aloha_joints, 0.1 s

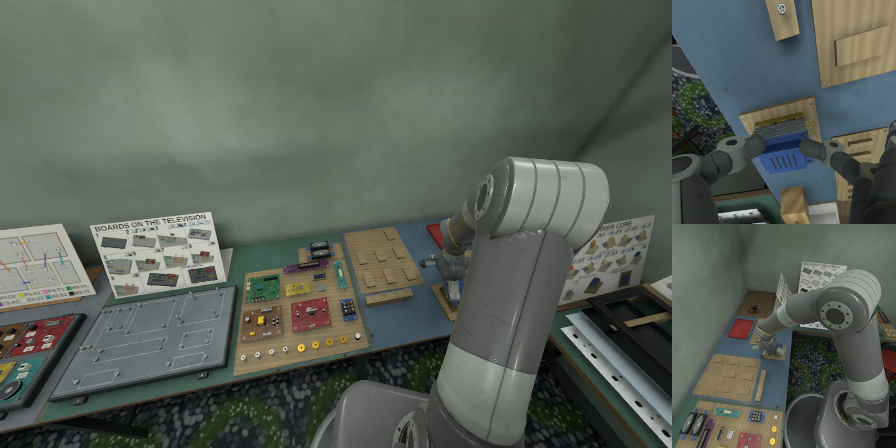R joints 2 28 -9 115 -24 40 -13, 543 -138 98, 2 -21 -98, 100 7 1, 39, tips 0 -34 159, 30 125 157, 0 28 160, -30 123 159. Torso joints 755. Base. Camera 22 173 824, 72 14 -68, 20 -98 0
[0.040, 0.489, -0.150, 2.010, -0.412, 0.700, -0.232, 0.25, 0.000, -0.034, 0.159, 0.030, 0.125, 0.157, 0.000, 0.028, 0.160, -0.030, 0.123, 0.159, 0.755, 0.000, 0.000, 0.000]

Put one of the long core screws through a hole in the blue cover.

[-0.007, 0.503, -0.149, 2.008, -0.317, 0.736, -0.062, 0.19, 0.000, -0.031, 0.158, 0.030, 0.125, 0.157, 0.000, 0.023, 0.160, -0.030, 0.125, 0.157, 0.755, 0.000, 0.000, 0.000]
